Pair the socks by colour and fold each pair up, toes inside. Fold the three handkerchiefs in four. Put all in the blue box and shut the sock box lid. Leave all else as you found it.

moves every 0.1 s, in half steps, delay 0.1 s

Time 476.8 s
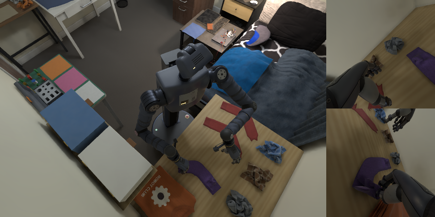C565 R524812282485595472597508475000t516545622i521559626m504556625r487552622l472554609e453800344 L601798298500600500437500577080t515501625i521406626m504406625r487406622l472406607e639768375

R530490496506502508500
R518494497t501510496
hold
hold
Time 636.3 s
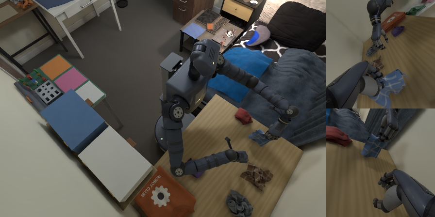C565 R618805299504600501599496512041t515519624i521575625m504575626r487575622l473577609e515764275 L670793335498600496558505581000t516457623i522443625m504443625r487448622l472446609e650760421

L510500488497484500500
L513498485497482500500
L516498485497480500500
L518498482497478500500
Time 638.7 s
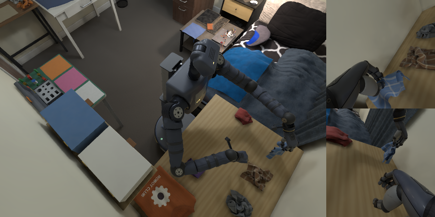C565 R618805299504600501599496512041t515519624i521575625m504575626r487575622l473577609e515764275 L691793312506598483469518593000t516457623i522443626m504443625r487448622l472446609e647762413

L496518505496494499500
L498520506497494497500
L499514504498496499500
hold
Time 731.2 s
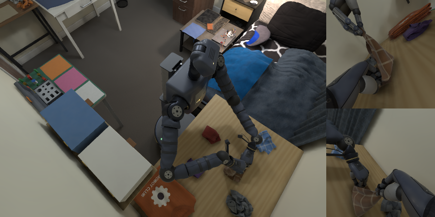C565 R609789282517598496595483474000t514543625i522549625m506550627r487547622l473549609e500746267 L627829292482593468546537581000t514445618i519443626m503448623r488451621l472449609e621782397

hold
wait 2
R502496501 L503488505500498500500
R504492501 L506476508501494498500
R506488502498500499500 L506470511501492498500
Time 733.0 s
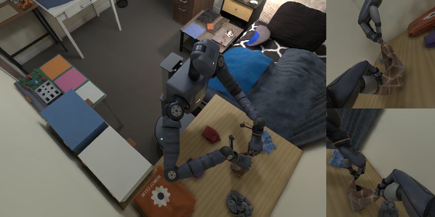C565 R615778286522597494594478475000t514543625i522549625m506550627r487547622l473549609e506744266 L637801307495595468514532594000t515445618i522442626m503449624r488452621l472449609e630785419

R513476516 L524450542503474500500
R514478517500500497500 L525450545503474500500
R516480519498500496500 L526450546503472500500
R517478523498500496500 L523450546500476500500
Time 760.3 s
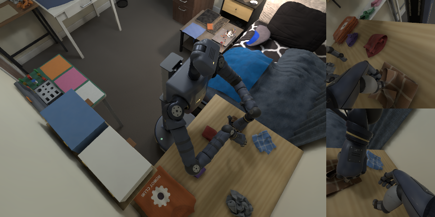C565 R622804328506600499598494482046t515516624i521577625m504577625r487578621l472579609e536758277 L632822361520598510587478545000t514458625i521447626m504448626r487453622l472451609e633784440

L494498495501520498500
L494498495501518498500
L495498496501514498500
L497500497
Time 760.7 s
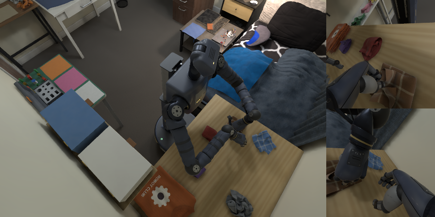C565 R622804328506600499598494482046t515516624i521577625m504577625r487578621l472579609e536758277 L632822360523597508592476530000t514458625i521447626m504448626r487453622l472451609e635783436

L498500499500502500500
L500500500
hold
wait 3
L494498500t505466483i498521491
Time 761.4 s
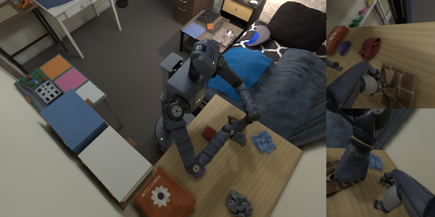C565 R622804328506600499598494482046t515516624i521577625m504577625r487578621l472579609e536758277 L631822359524597507593475527000t514458625i521447626m504448626r488453622l472451609e635783435

L489496498t504476489i499514494m500507497r500497500l500497500
L487494497t502499497i499498498m500495499r500488500l499487501
L490494497t501502499i499499499m500498500r500493500l500494500
L491496498t501512500i499488500m500489500r500487501l500487500
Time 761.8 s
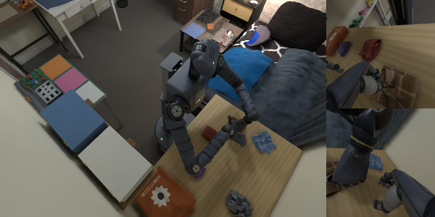C565 R622804328506600499598494482046t515516624i521577625m504577625r487578621l472579609e536758277 L629821359524597507593475527000t514458624i521445625m504445625r487445622l472442610e634783434

L493496496t501510501i500494500m500495501r500496500l501497499
L497494495500496503500t500514500i500489499m500490500r500492499l501490500
L503492490499492504500t500510500i500492500m500491500r500492499l501492500
L508488488498490506500t500506500r500491500l500492500
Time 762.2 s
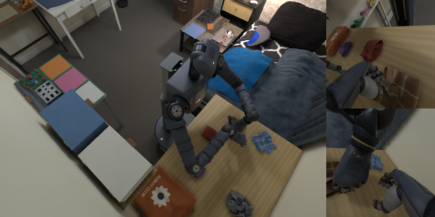C565 R622804328506600499598494482046t515516624i521577625m504577625r487578621l472579609e536758277 L628820358522597508593476529021t515472624i521435625m504436625r487437621l472434610e634783434

L509486487496488507500i500498500m500497500r500495500
L510482488496486507500t500506500i500495500m500494500r500493500l500493500
L510480488496484507500i500495500
L512478489496484507500
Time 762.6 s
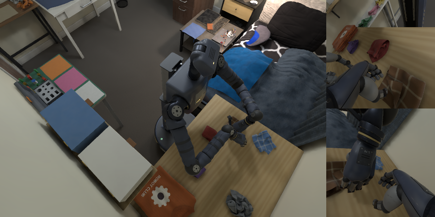C565 R622804328506600499598494482046t515516624i521577625m504577625r487578621l472579609e536758277 L630816354515599507590483540038t515479624i521427626m504427625r487426622l473424610e635783432

L512478489496482507500
L511476491496482507500
L509476492496484507500
L510478495495484506500
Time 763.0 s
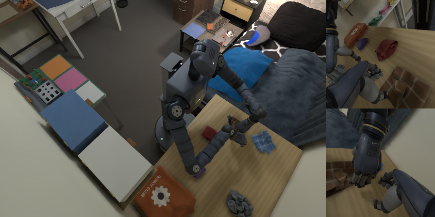C565 R622804328506600499598494482046t515516624i521577625m504577625r487578621l472579609e536758277 L632811352509599506585490551040t515481624i521426626m504425625r487425622l473423609e635782432

L507480495496486505500
L505482497496488505500
L505486497497490503500
L504492498
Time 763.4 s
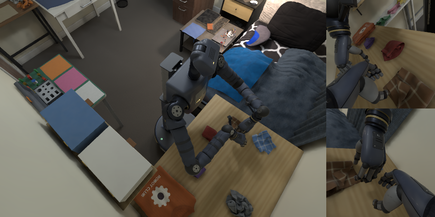C565 R622804328506600499598494482046t515516624i521577625m504577625r487578621l472579609e536758277 L633808351505600504580494559040t515481624i521426626m504425625r487425622l473423609e635782433

hold
hold
hold
Re492518506
Re484546518 Le494506498
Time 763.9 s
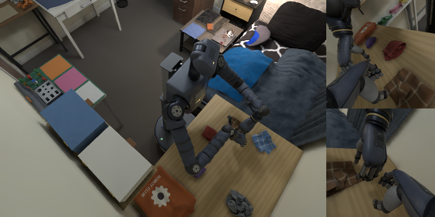C565 R622804328506600499598494482046t515516624i521577625m504577625r487578621l472579609e536758277 L634807351505600504580494560040t515481624i521426626m504425625r487425622l473423609e635782433

Re480564530
Re479568537
R500500500498500499500e479568543
Re482566548
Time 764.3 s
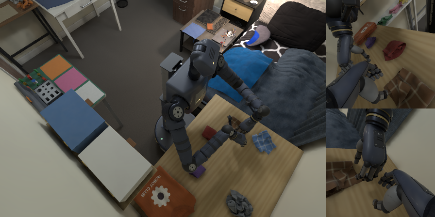C565 R621804328506600499598494482046t515516624i521577625m504577625r487578621l472579609e532770283 L634807351505600504580494560040t515481624i521426626m504425625r487425622l473423609e635783433

Re484564552
Re486560559
Re489558565
Re492552564
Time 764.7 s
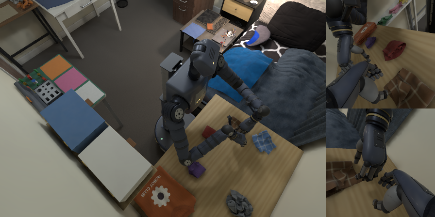C565 R622804328507600499598493482046t515516624i521577625m504577625r487578621l472579609e528787298 L634807351505600504580494560040t515481624i521426626m504425625r487425622l473423609e635783433

R500500500500500500500
Re498510514
hold
hold
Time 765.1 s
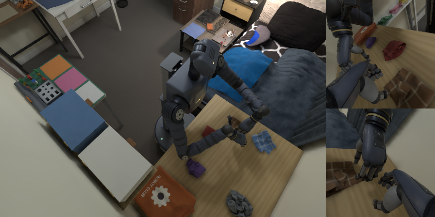C565 R622804328507600499598493482046t515516624i521577625m504577625r487578621l472579609e527791303 L634807351505600504580494560040t515481624i521426626m504425625r487425622l473423609e635783433

hold
R498498496500498500500 L496500507497496503500t500505500i500495500m500495500r500495500l500495500
R496498489 L494500513496490505500t500513500i500486500m500487500r500486500l500486499
R496496483500498500500 L491500516493488505500t500514500i500486500m500487500r500486500
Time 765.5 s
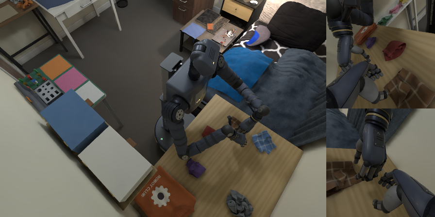C565 R621804328507600499598493483046t515516624i521577625m504577625r487578621l472579609e527791303 L633807352504600503579495561043t515482624i521425626m504424625r487424622l473422610e634783434

R496496480500496500500 L492500519490486505500m500491500
R497496479500494500500 L490502521489482506500l500498500
R497496476500494500500 L492504522491482508500
R495496472500494500500 L490504521489482509500
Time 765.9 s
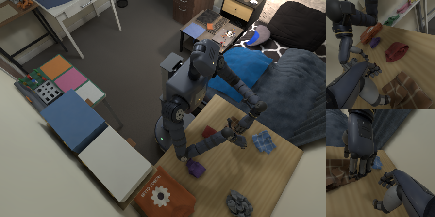C565 R621803323507600499599493487046t515516624i521577625m504577625r487578621l472579609e525789299 L631807356499600496571504571070t515496624i521411626m504411626r487410622l472408608e630787445

R496496470500494500500 L490504521488480508500
R496496468500494500500 L490506521488478508500
R495496466500494500500 L493508520488476508500
R496496465500494500500 L493508518487476510500
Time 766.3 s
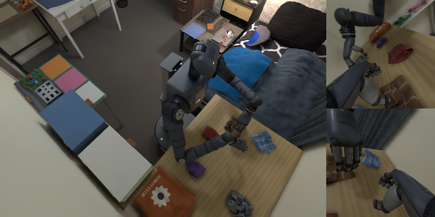C565 R620802316507600499599493491046t515516624i521577625m504577625r487578621l472579609e522787295 L629808360494599486558515580070t515496624i521411626m504411626r487410622l473410609e622789456

R497498466500494500500 L493510515487476510500
R497498466500494500500 L494512513487478510500
R496498465500494500500 L495512512485478508500
R496498465500494500500 L496514507488478508500
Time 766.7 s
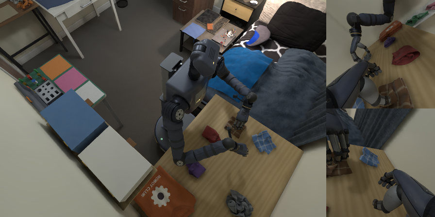C565 R619802310506600500600494495046t515516624i521577625m504577625r487578621l472579609e520785292 L628810363491597476543526586070t515496624i521411626m504411626r487410622l473410609e615791463

R497498466501494498500 L498516506488478508500
R498500469500494500500 L499518504490484505500
R498500472500494500500 L499522502495490503500
R499500473500494500500 L500532497
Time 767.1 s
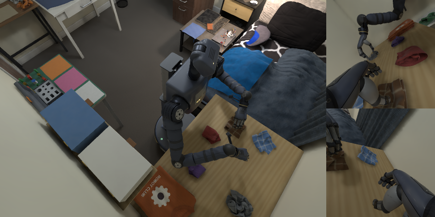C565 R618802303507600500600493500046t515516624i521577625m504577625r487578621l472579609e517782289 L627813364490593466528535589070t515496624i521411626m504411626r487410622l473410609e606793469

R501498474498492499500 L500540497499498502500
R500500479498492499500 L500538497
R499500483500494500500 L500532497
L501520493
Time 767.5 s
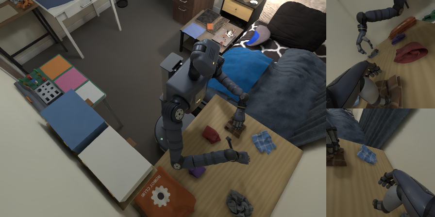C565 R618801297507600500600493506046t515516624i521577625m504577625r487578621l472579609e516780286 L627821363490593464525537589070t515496624i521411626m504411626r487410622l473410609e602795469

R500500497 L502506489e497508485
L502498486
L503498484
L503500481
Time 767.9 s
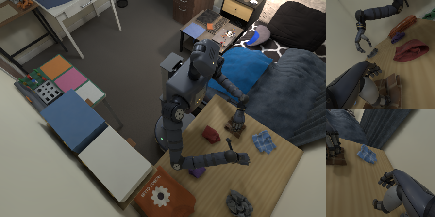C565 R618801296507600500600493507046t515516624i521577625m504577625r487578621l472579609e516779286 L627823361490593464525537589070t515496624i521411626m504411626r487410622l473410609e602796466

L504500480
L505500478
L505498475
L507498474
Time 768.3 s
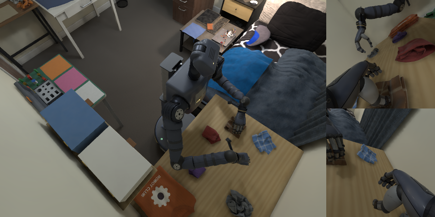C565 R618801296507600500600493507046t515516624i521577625m504577625r487578621l472579609e516779286 L628824357490593464525537589070t515496624i521411626m504411626r487410622l473410609e603797462

L507498474
L507498474
L505498473
L506494471
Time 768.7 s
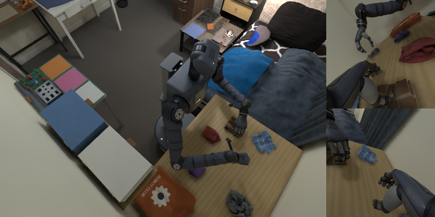C565 R618801296507600500600493507046t515516624i521577625m504577625r487578621l472579609e516779286 L630823351490593465525537589070t515496624i521411626m504411626r487410622l473410609e605798456

L506492471
L508490475
L508488478
L508486481
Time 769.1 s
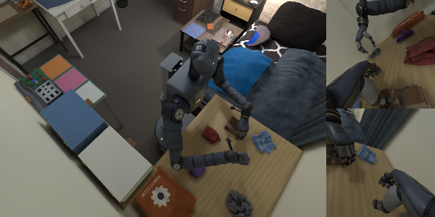C565 R618801296507600500600493507046t515516624i521577625m504577625r487578621l472579609e516779286 L631822345490593465525537589070t515496624i521411626m504411626r487410622l473410609e608799451

L509484484
L509482487
L508480488
L506480490
